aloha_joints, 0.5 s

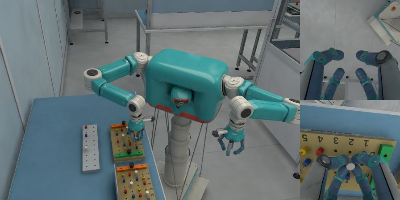R joints 83 43 -76 114 88 -85 88, 386 -109 77, 0 0 -100, 100 -2 0, 10, tips 0 -12 123, 13 0 123, 0 12 123, -11 0 123. L joints 77 81 -50 108 -76 104 -42, 418 353 243, 1 0 -100, 0 -100 0, 32, tips 0 22 123, 22 0 123, 0 -23 124, -23 0 123. Torso joints 407. Base. Camera 1323 415 1045, -74 -36 -56, -46 89 4
[1.350, 1.407, -0.880, 1.887, -1.321, 1.823, -0.731, 0.25, 0.000, 0.022, 0.123, 0.022, 0.000, 0.123, 0.000, -0.023, 0.124, -0.023, 0.000, 0.123, 1.450, 0.758, -1.326, 1.982, 1.529, -1.490, 1.532, 0.08, 0.000, -0.012, 0.123, 0.013, 0.000, 0.123, 0.000, 0.012, 0.123, -0.011, 0.000, 0.123, 0.407, 0.000, 0.000, 0.000]

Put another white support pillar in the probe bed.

[1.350, 1.407, -0.879, 1.887, -1.321, 1.824, -0.732, 0.25, 0.000, 0.023, 0.123, 0.022, 0.000, 0.123, 0.000, -0.023, 0.123, -0.023, 0.000, 0.123, 1.432, 0.759, -1.333, 1.983, 1.508, -1.473, 1.528, 0.00, 0.000, -0.009, 0.121, 0.010, 0.000, 0.121, 0.000, 0.007, 0.121, -0.006, 0.000, 0.120, 0.407, 0.000, 0.000, 0.000]
